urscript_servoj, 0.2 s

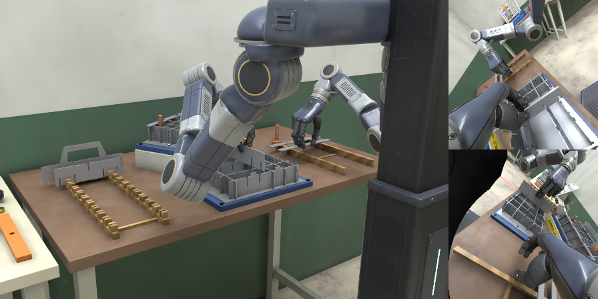R joints 44 41 -30 79 62 -115 -82, 457 -273 76, -1 0 -100, 1 100 0, 32, tips 15 23 125, 23 70 125, 6 70 125, -10 40 67, -22 39 60. L joints 23 40 -46 99 66 -96 -42, 414 18 122, -1 -6 -100, 1 100 -6, 0, tips 15 -42 123, 23 -53 125, 7 -53 125, -9 -40 61, -18 -34 62. Torso joints 610. Base. Camera -590 766 505, 79 -54 -30, -56 -83 0
servoj([0.7593, 0.7189, -0.5291, 1.3770, 1.0857, -2.0145, -1.4376]) # right
rq_move(170) # right
set_thumb([0.015, 0.023, 0.125]) # right
set_index([0.023, 0.070, 0.125]) # right
set_middle([0.006, 0.070, 0.125]) # right
set_ring([-0.010, 0.040, 0.067]) # right
set_little([-0.022, 0.039, 0.060]) # right
servoj([0.4060, 0.6989, -0.8112, 1.7265, 1.1570, -1.6824, -0.7391]) # left
rq_move(255) # left
set_thumb([0.015, -0.042, 0.123]) # left
set_index([0.023, -0.053, 0.125]) # left
set_middle([0.007, -0.053, 0.125]) # left
set_ring([-0.009, -0.040, 0.061]) # left
set_little([-0.018, -0.034, 0.062]) # left
set_torso([0.610])
set_base([0.000, 0.000, 0.0000])

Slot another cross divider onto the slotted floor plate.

rq_move(169) # right
set_thumb([0.015, 0.023, 0.124]) # right
set_index([0.023, 0.071, 0.125]) # right
set_ring([-0.011, 0.040, 0.066]) # right
set_little([-0.021, 0.039, 0.060]) # right
servoj([0.4139, 0.6917, -0.8184, 1.7345, 1.1489, -1.6858, -0.7526]) # left
set_thumb([0.020, -0.077, 0.102]) # left
set_index([0.019, -0.034, 0.116]) # left
set_middle([0.004, -0.034, 0.113]) # left
set_ring([-0.010, -0.041, 0.061]) # left
set_little([-0.017, -0.034, 0.062]) # left
